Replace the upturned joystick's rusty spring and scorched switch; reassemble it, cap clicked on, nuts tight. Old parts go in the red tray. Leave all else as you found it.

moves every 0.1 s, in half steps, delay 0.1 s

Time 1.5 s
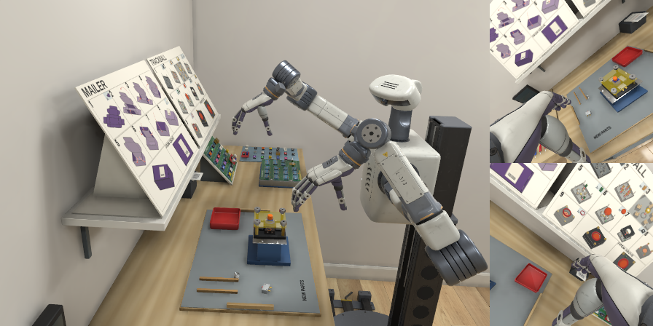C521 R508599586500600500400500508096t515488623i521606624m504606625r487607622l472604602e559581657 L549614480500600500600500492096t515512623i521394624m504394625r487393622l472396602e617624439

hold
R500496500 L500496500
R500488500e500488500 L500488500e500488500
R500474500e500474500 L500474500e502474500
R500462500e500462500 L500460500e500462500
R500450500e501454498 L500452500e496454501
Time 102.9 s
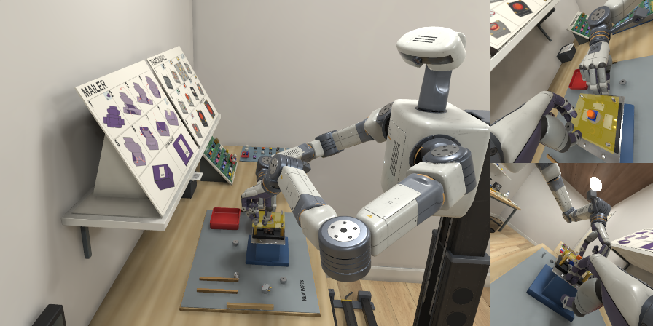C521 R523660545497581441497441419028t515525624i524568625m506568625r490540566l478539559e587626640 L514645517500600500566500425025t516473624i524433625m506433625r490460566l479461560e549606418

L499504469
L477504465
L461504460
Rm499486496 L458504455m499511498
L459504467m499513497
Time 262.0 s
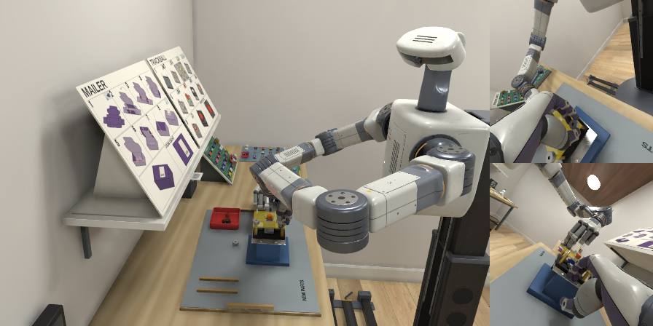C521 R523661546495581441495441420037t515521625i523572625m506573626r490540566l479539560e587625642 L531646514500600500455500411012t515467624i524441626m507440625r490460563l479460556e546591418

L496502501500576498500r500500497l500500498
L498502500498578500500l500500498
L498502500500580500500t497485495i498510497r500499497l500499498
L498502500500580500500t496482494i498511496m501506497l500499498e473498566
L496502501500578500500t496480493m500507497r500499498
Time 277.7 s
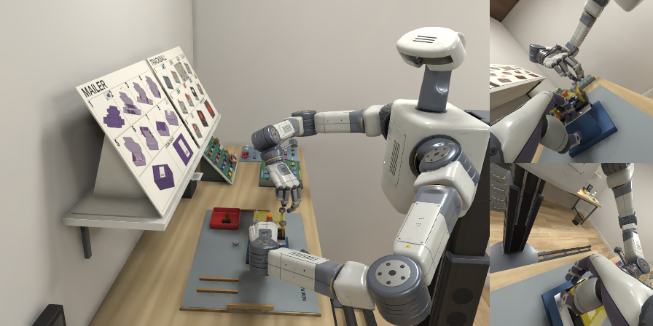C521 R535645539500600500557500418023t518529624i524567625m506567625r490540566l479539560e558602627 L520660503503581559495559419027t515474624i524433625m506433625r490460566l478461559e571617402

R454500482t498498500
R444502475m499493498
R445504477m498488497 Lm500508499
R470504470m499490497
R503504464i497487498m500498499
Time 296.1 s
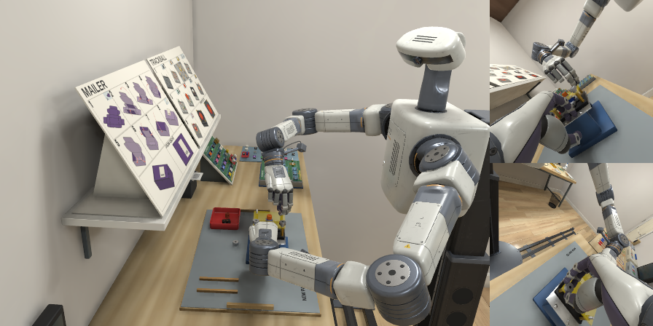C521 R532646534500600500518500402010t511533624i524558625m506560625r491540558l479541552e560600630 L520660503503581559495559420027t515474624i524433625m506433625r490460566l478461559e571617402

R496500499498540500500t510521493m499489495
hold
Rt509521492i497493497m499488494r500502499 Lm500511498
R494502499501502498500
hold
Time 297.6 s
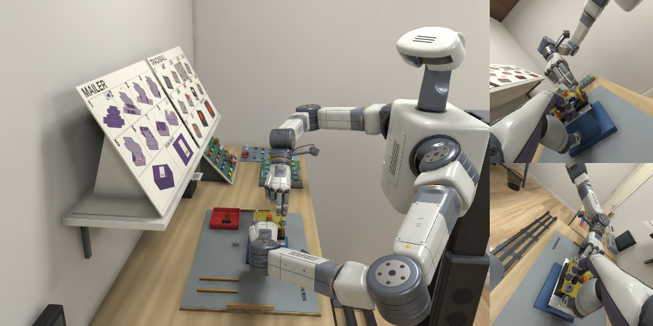C521 R532646534500600500486500401026t513526624i524566625m506567625r490542558l478541552e563598634 L520660503503581559495559420027t515474624i524433625m506432625r490460566l478461559e571617402

Ri500499500l500500503
Rt501501500r500500504l500500503
Rr500500502
R496496501t501498500i500502500m500502500r500500502
R496478501r500500501l500500501
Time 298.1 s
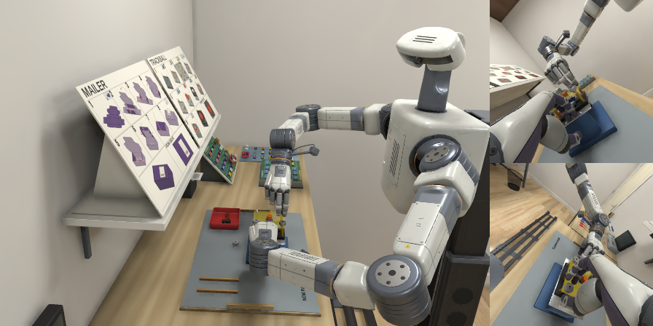C521 R532646534500600500486500401026t515526624i524567625m506567625r490541565l478539558e563598634 L520660503503581559495559420027t515474624i524433625m506432625r490460566l478461559e571617402

R484462500
R454456497500498500500
R423464496
R402482495500496500500e465486459
R396504497
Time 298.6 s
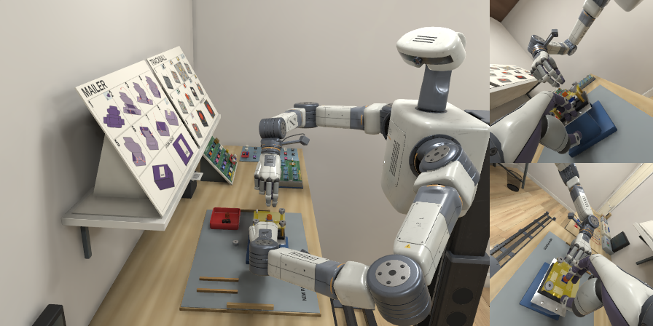C521 R521637533500600500487500401030t515524624i524569625m506569625r490540566l478539559e560595631 L520660503503581559495559419027t515474624i524433625m506432625r490460566l478461559e571617402

R401530498500498500500
R413556497500498500500
R432578498500496500500
R450590498
R467590500500498502500
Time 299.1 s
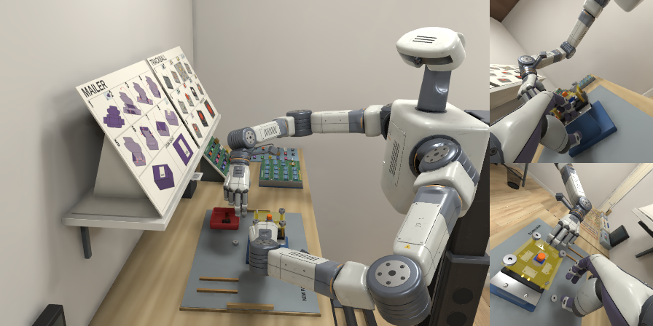C521 R499649532501600500490500401030t515524624i524569625m506569625r490540566l478539559e553599618 L520660503503581559495559420027t515474624i524433625m506432625r490460566l478461559e571617402

R482580500500498502500e497532480
R490566500500496500500
R496548499
R496526499
hold
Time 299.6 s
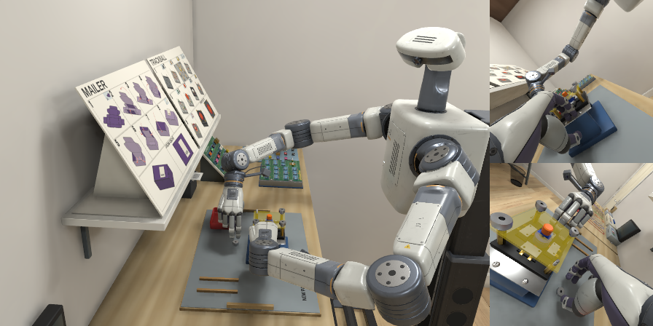C521 R496666532500600500492500400030t515524624i524569625m506569625r490540566l478539559e552608613 L520660503503581559495559420027t515474624i524433625m506432625r490460566l478461559e571617402

R496502501
R498502500
hold
R498510500 Lm499512498
R497520503
R497528503
R496532501
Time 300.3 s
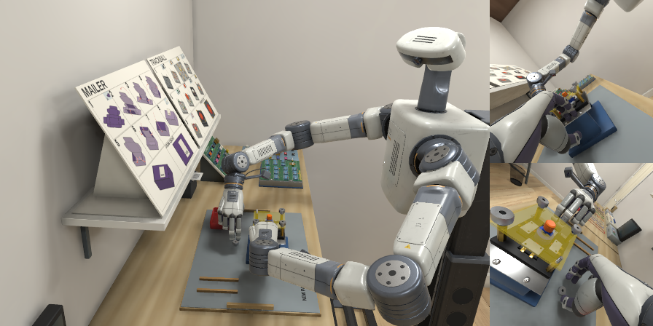C521 R496667533500600500492500400030t515524624i524569625m506569625r490540566l478539559e553610613 L520660503503581559494559420027t515474624i524433625m506432625r490460566l478461559e571617402

R498530499
R498524499
R496518501 Lm500511497
R496514501
hold
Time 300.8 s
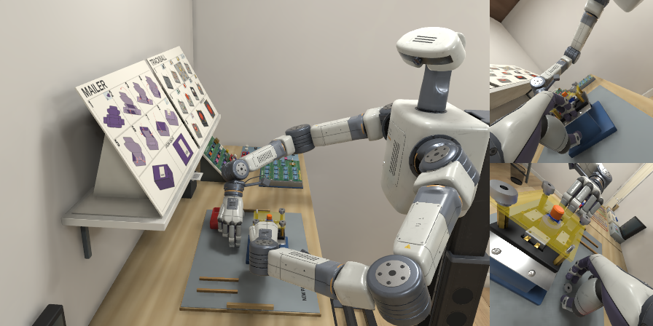C521 R496674533500600500492500400030t515524624i524569625m506569625r490540566l478539559e553613612 L520660503503581559494559420027t515474624i524433625m506433625r490460566l478461559e571617402

Lm500511498
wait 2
Rt500506500i500495500m500496500 Lm500511498
hold
Rt500505500i500495500m500496500
Rt500504500i500495500m500496500
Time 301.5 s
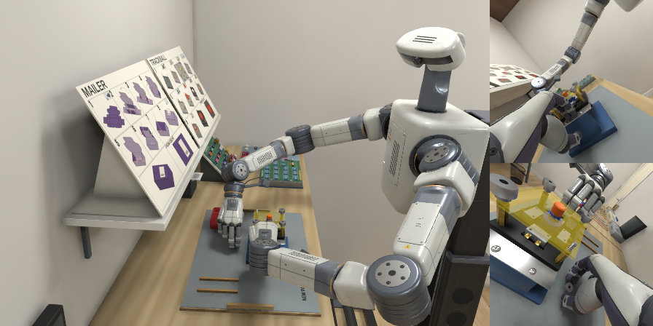C521 R496674533500600500492500400025t515527624i524567625m506567625r490540566l478539559e553613612 L520660503503581559495559420027t515474624i524433625m506432625r490460566l478461559e571617402

Rt500504500i500495500m500496500
Rt500504500i500495500m500496500
Rt499500500i500499500m500495500
Rm500495500
Rt500505498i500497499m500500499l501500500
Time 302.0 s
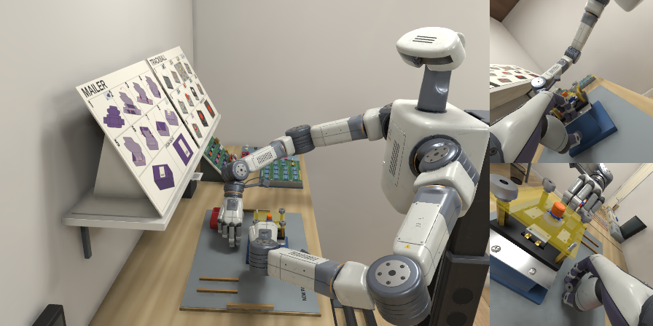C521 R496674533500600500492500400014t515531625i524561626m506561625r490540566l478539559e553613612 L520660503502581559495559420027t515474624i524433625m507432625r490460566l478461559e571617402

Rt501511497i499495498m500499498r500500498l501500499
Ri499496499m500499499r500500497l501500497
Ri499495499m500497499r500500497
Rm500496499r500500497l501500497
Ri499494498r500500497
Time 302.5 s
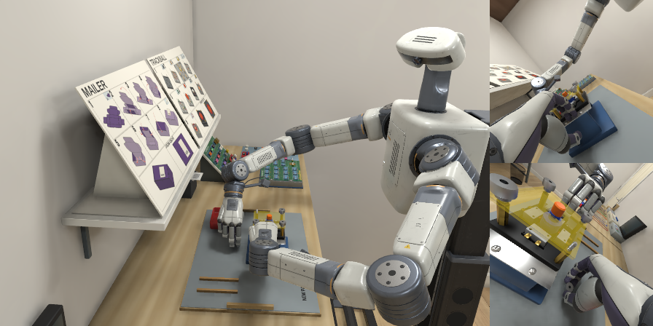C521 R496674533500600500492500400013t515533624i524560626m506561625r490540564l479539557e553613612 L520660503503581559495559420027t515474624i524433625m507432625r490460566l478461559e571617402

Rm500496498r500500497l500501498
Rt502509498r500500497l500500498
R498492499l500500498
R498476499t502510497r500501497l500501498
R498450500
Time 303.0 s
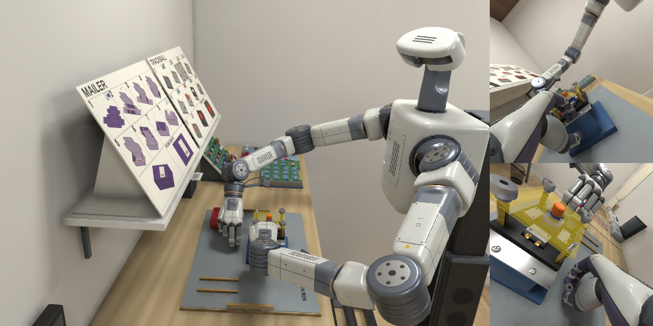C521 R496674533500600500492500400012t515532624i524560625m506560625r490540559l479539553e553613612 L520660503503581559495559420027t515474624i524433625m507432625r490460566l478461559e571617402

R500430502t501511497i499494498l500501499e494460516
R506412501500498500500r499501499l500501499e495448522 Lm499511497
R515402502
R526402504t502511497m500496498r500501499l500501499
R534406504r500501499
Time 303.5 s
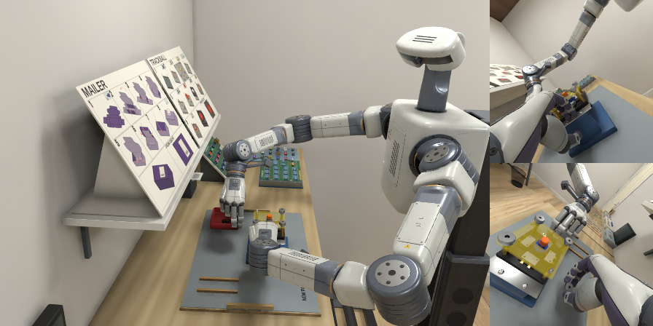C521 R498654533500600500493500400012t515533624i524560625m506561625r490542557l478541551e552603616 L520660503503581559495559420027t515474624i524433625m506432625r490460566l478461559e571617402

R545424505502498500500i499493498
R553448507t502512497
R547480507e515484527 Lm500511498
R530512505500498498500i498493498m500495499r500501500e513500519
R513522501e506508507
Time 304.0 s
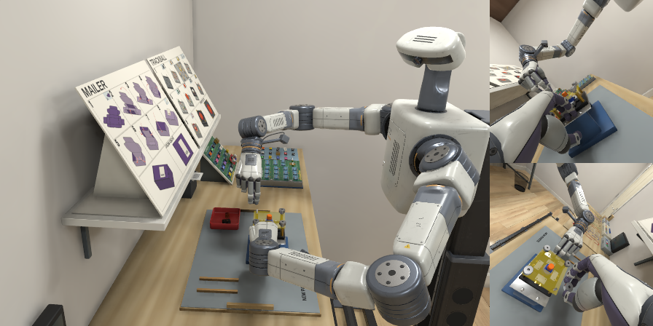C521 R510637535499600501494501400012t515533624i525560626m506561624r490543556l478542551e556595625 L520660503503581559495559420027t515474624i524433625m506432625r490460566l478461559e571617402

R502514500e503504503
hold
Lm499511498
hold
R496504501
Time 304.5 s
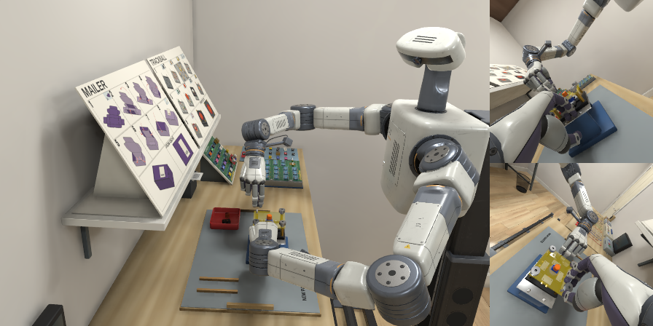C521 R513640535500600500495500400012t515533625i524560626m507560625r490543556l478542551e557596626 L520660503503581559495559419027t515474624i524433625m506432625r490460566l478461559e571617402

R496510501
R496514501
R496516501
R496516499
R496516499 Lm500512498
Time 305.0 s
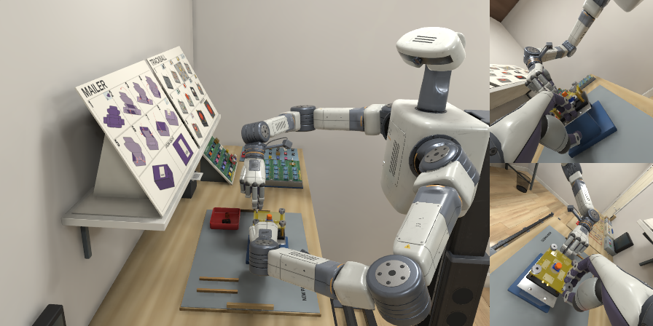C521 R512642535500600501495501400012t515533625i524560626m507560625r490543556l478542551e557597626 L520660503503581559494559419027t515474624i524433625m506432625r490460566l478461559e571617402

R496514499 Lm500512499
R496510501
R498508500500510498500
R498506500500542500500
R498506500500570500500
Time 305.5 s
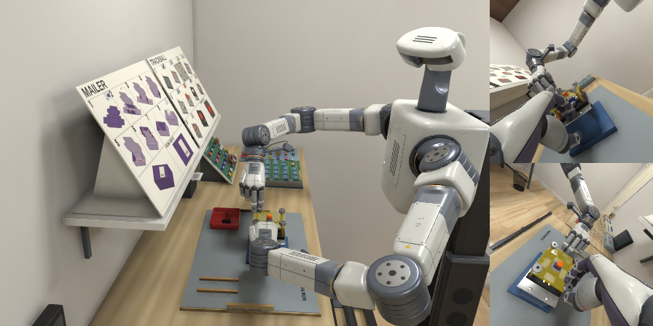C521 R512644535500600500488500401012t515533625i524559626m507560625r490543556l478542551e557598626 L520660503503581559495559420027t515474624i524433625m506433626r490460566l478461559e571617401

R498504500500582500500e517508520 Lm499511497
R498506499500586500500e513548503
R498506499500592500500e507568486 Lm500511497
R498504500500600500500
R496504501500590500500
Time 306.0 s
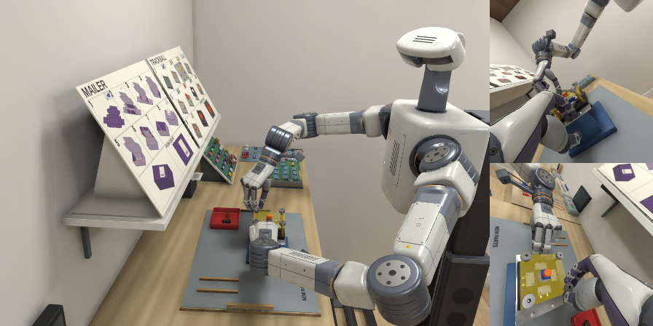C521 R513644535500600500423500437012t515533625i524559626m507561625r490543556l478542551e560604628 L520660503503581559495559420026t515474624i524433625m506433625r490460566l478461559e571617402

R496504499500552500500
R496504501500518500500
R496504501
hold
Rt503510497i499494498m499496498
Rt501504499i500498499m500498499
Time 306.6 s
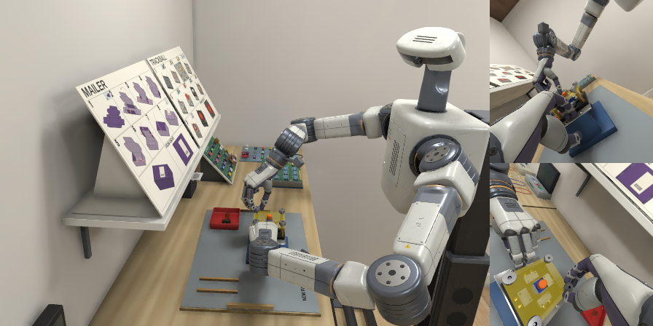C521 R513644535500600499406500465012t515533625i524559626m507561625r490543556l478542551e558608624 L520660503502581559495559420027t515474624i524433625m506433625r490460566l478461559e571617402

R494504499502498500500t500499500i500501500m500501500
R494504499502484500500t500497500i500503500m500503500
R496504499500470500500t500496500i500505500m500505500
R496502501498456500500t500495499i500507500m500505500r500498503l500499503 Lm499511497
R498502499500448500500i500505500r500499503
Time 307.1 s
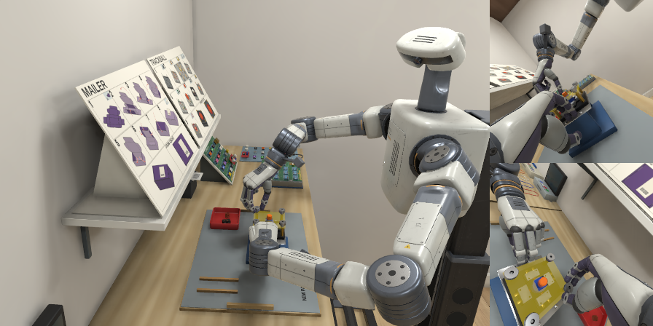C521 R512645535500600500411500455019t515529625i524562626m506563625r490543556l478542551e559607625 L520660503503581559495559420027t515474624i524433625m507433625r490460566l478461559e571617402

R511502487500462498500t500499500r500498507l501498506
R530502470500484498500l500499503
R533502484i499500500r500500503
R522502513r500500502l500500502 Lm500510498
R497502536r500500502
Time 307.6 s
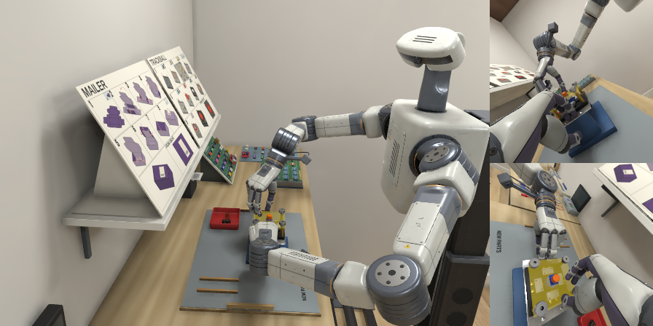C521 R517645531500600500426500433025t515527625i524567626m506567625r490541563l478540556e560607626 L520660503503581559494559420027t515474624i524433625m506432625r490460566l478461559e571617402

R477502541
R464504548r500499501l501500502
R465506552m498489498r500499501
R462506530i499494499m498488497 Lm500513497
R456504498i498487498m499496499
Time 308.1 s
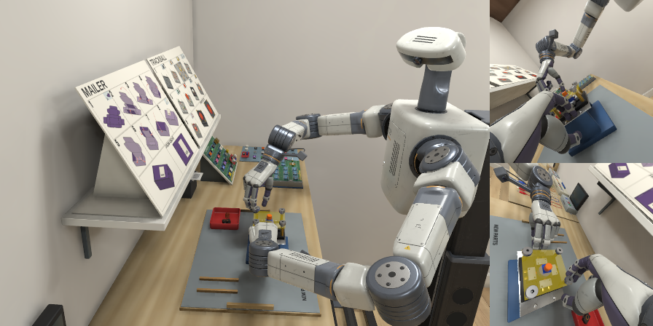C521 R514645540500600500426500433032t515527625i526578627m507569626r490540566l479540559e564606632 L520660503503581559495559420028t515474624i524432625m506431625r490460566l478461559e571617402

R463502466i499490498m500501500 Lm500513497
R476502454i500498500e468494463 Lm499511498
R496502458i500501501e477494473
R513500468i500502500l500499500e487502483 Lm499511498
R520500466
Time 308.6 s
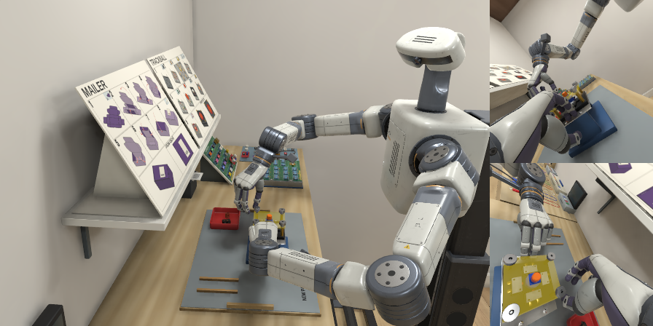C521 R507645534500600501425501434026t512525625i524565625m506566625r490540566l479540559e559605626 L520660503503581559495559420027t515474624i524432625m506432625r490460566l478461559e571617402

R523502459t508504500i500501500
R534502471t513507499 Lm500510499
R544500495t514514499 Lm500509500
R537502526t504507499
R522502540t498500500
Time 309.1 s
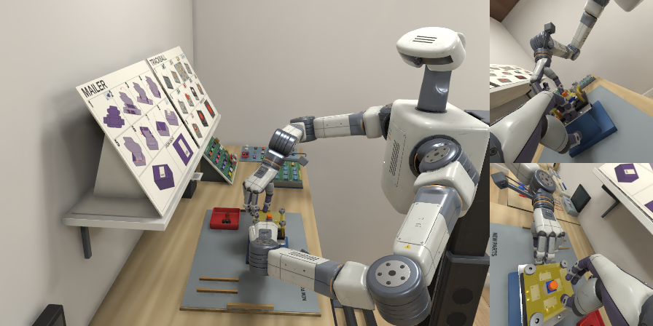C521 R515645529500600500425500433025t517527624i524567625m506567625r490540566l479539559e558607624 L520660503503581559495559420027t515474624i524432625m507432626r490460566l478461559e571617402

R498502542
R477502539 Lm499512497
R462504546
R463506552m498489497
R463506532m499488497
